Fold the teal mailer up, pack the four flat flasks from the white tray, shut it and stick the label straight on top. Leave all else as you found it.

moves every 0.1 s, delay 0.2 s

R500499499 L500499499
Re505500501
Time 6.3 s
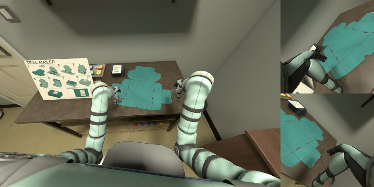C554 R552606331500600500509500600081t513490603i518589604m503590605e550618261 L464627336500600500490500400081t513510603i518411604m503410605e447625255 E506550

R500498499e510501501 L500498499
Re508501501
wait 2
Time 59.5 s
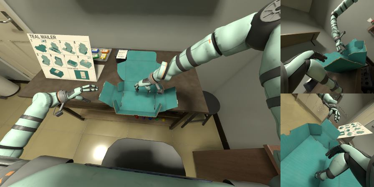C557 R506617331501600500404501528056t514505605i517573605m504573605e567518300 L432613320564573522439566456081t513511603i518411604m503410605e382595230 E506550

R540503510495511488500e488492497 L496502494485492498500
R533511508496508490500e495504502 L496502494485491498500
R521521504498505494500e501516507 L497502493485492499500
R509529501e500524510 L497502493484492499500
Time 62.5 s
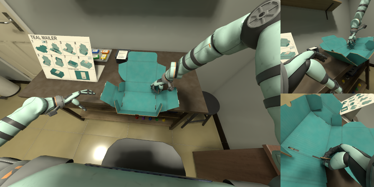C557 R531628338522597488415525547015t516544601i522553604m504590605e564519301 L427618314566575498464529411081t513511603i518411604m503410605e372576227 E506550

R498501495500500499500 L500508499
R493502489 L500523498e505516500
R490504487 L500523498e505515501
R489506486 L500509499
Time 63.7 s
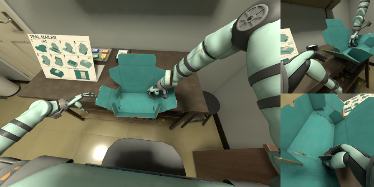C557 R525633330522597488416525547013t513546601i522554604m503589605e561521301 L427626313566575498464529411081t513511603i518411604m503410605e373580227 E506550

Rt505508493m502501503
Rt508517488m502500503
Rt511525485m501500503
hold
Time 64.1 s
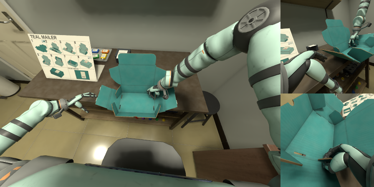C557 R525633331520597490415523548015t512539599i520547602m504587605e563522302 L427626313566575498464529411081t513511603i518411604m503410605e374580227 E506550

hold
Rt506512497m499505500 L500498501
Rt506515494m499508499
Rt507517493m499511499
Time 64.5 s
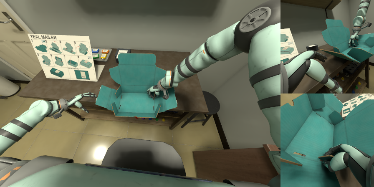C557 R525633331520598490415522548013t514543599i522551603m504587605e563522302 L427626313566575498464529411081t513511603i518411604m503410605e374580227 E506550

Rt508522486m500509499
Rt509526481m500508500
Rt510526479m501506501
hold
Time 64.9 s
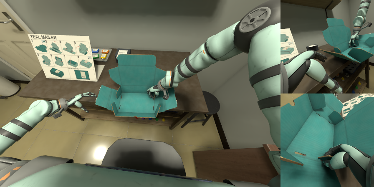C557 R525633331520597490415522548014t514544601i522551603m503589604e563522302 L427625314566575498464529411081t513511603i518411604m503410605e373580227 E506550

hold
hold
hold
R502510497499499501500 L516499486501493499500
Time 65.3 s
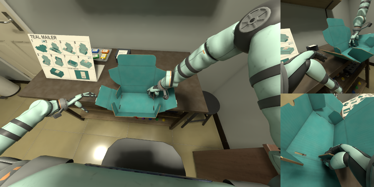C557 R525633331520597490415522548013t515546600i522554603m503588604e563522302 L427625314566575498464529411081t513511603i518411604m503410605e373580227 E506550

R503512496501499505500 L531498472502487497500
R504512495501499506500 L538493473505485496500
R504512496501499505500 L538492482508486495500
R502511498499499502500 L533492489508486494500
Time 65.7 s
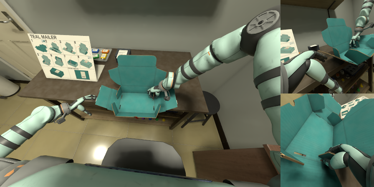C557 R525634330512599494414514549012t516547599i523554604m503588605e574527302 L435625307567574508477532408081t513511603i518411604m503410605e375579217 E506550

R500509498498499499500 L528492493508485494500e495493508
L523493495507484494500e497500512
L520495496505483495500e506515504
L521496496505483496500
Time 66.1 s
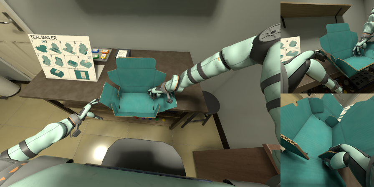C557 R525635330506600497413507549012t516547599i523554604m503590605e579530302 L448622303568567530497543410081t513511603i518411604m503410605e373577217 E506550

L522495496504483497500
L521496498503483498500
L519497502503485499500
L513498510502491499500
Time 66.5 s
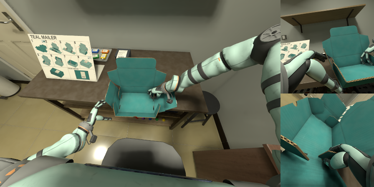C557 R525635330506600497413507549012t516547599i523554604m503589605e579530302 L458620301560559554527549417081t513511603i518411604m503410605e384593213 E506550

L506499517501496500500
L502500520
L502500521501499500500
L502499521t500498501
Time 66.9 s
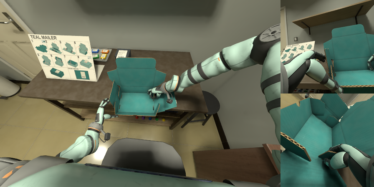C557 R525635330506600497413507549012t516547599i523554604m503590605e579530302 L463619306552557563537551423081t513512603i518411604m503410605e391602216 E506550

L501499519
L501499512t500496501
L501500505500499500500
hold
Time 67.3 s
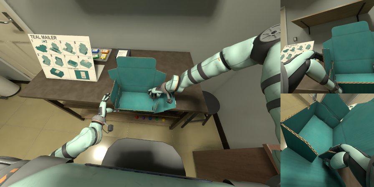C557 R525635330506600497413507549013t516547599i523554604m502590604e579530302 L464619314552556564538552423081t512513602i518411604m503410605e392605223 E506550

Lt502495502
L500500502501501500500t501492503i500503501m500503500
L499500506503508501500t501493502i500508501m500508500
L498500510505515503500t501499500i500511501m500512500e482485515
